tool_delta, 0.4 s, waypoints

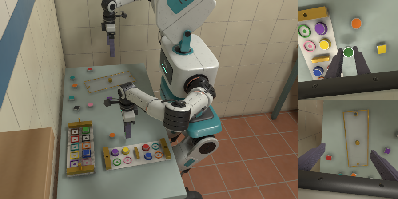R -184 813 1411, 0 100 0, 23 0 -97, 128. L -57 961 893, 0 100 2, -24 -2 97, 29. Base. Camera 1014, 3 64 76, 100 -5 0

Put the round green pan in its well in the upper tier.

R500500500500500500500 L550411497501501500492 B500500500
